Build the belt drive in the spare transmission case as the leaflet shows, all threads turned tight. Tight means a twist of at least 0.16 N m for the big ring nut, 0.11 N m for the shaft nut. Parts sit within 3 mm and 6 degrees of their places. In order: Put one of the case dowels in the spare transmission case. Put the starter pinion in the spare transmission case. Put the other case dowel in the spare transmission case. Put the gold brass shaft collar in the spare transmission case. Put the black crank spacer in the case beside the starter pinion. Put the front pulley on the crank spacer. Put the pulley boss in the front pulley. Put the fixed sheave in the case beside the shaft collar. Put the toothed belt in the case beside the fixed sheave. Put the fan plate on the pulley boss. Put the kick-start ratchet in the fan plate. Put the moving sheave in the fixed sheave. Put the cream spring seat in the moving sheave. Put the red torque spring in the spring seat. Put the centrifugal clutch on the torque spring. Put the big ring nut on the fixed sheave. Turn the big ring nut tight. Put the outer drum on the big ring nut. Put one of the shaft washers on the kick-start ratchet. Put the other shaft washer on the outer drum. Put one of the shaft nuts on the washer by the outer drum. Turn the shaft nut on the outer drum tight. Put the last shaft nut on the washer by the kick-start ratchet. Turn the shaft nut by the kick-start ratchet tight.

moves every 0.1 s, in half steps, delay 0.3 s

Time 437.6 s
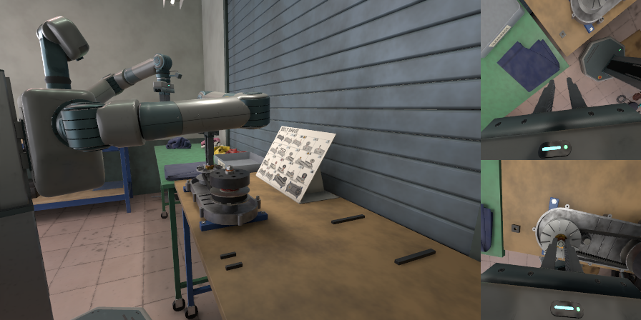C513 R464565507500600500532500405018e507507431 L404519561500600500484500401031e327473583

R501502497499638498500
R501502497500638500500
R501502497502638499500
R501502497502638499500e493488516
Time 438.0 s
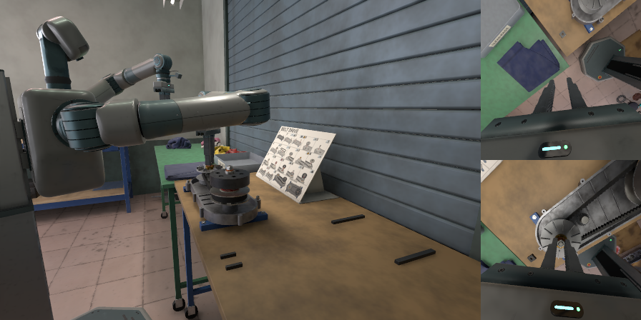C513 R464565507500600500462499408018e507504431 L404519561500600500484500401031e327473583

R501502497500638500500
R501502497500638500500
R501502497499638498500
R501502497499638498500e491484520
